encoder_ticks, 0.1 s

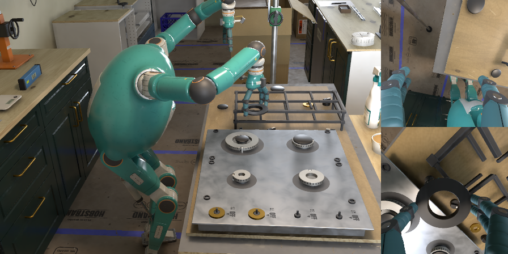R joints 108 89 -60 107 106 -101 5, 471 -312 132, 1 0 -100, 75 67 0, 97, tips 0 -59 146, 12 55 147, -12 56 147. L joints 121 78 -54 104 -66 115 -29, 446 242 231, 0 0 -100, 0 -100 0, 126, tips 0 75 145, 12 -74 147, -12 -74 147. Torso joints 386. Base. Camera 147 -1885 868, 4 89 -45, 100 -7 -5
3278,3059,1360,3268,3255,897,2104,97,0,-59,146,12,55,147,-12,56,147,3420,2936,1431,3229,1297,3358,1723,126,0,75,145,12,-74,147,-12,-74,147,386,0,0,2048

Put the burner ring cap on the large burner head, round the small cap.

3246,3171,1358,3295,3276,920,2007,82,0,-39,146,12,39,147,-12,41,147,3420,2936,1431,3230,1297,3358,1723,126,0,75,145,12,-74,147,-12,-74,147,386,0,0,2048
